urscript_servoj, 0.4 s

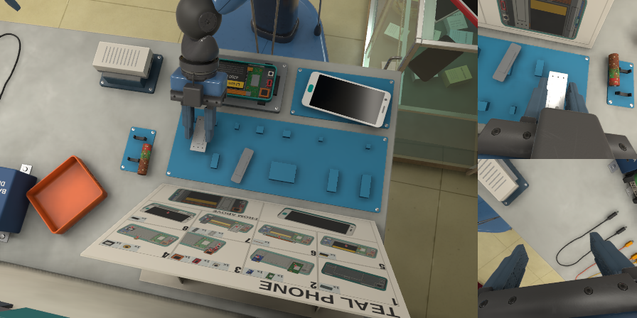R joints 9 14 101 4 -111 97, 521 -272 1046, 8 5 -100, 97 -25 7, 94. L joints -23 -2 83 -31 -50 50, 526 118 889, 64 15 -75, 23 -97 0, 30. Torso joints 845. Base. Camera 698 357 1620, -20 -19 -96, -41 91 -9
servoj([0.1587, 0.2455, 1.7668, 0.0683, -1.9372, 1.6885]) # right
rq_move(0) # right
servoj([-0.4086, -0.0412, 1.4519, -0.5366, -0.8771, 0.8774]) # left
rq_move(173) # left
set_torso([0.845])
set_base([0.000, 0.000, 0.0000])

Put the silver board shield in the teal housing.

servoj([0.1588, 0.2464, 1.7649, 0.0682, -1.9362, 1.6882]) # right
servoj([-0.4525, -0.3006, 1.7126, -0.5614, -0.9007, 0.9255]) # left
rq_move(177) # left
set_base([0.000, 0.000, 0.0001])
